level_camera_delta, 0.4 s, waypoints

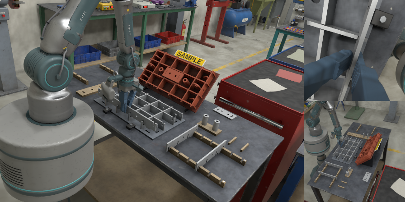R -55 646 1057, 0 100 0, -68 0 -73, 6. Base. Camera 692, 6 49 87, 99 -12 0

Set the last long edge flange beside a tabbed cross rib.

R500513500500500500494 B500500500
